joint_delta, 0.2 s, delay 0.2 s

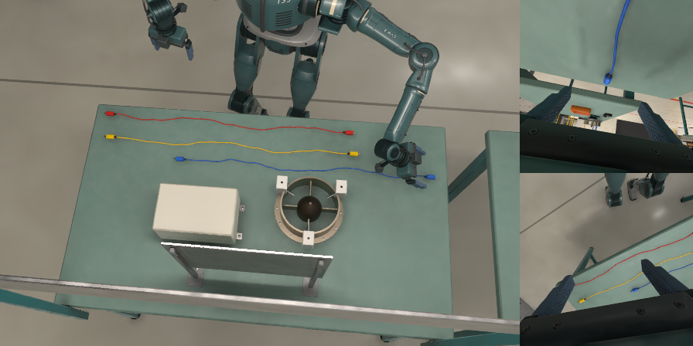R joints -20 128 35 126 124 -77 51, 334 -249 272, 0 0 -100, 0 100 0, 110. L joints 84 75 -108 83 -129 89 122, 381 650 75, -19 68 -70, -96 -26 1, 110. Torso joints 441. Base. Camera 1127 389 1691, -32 -15 -94, -34 94 -3

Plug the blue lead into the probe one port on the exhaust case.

R505500503496506493497500 L491487443425516411491453 T495
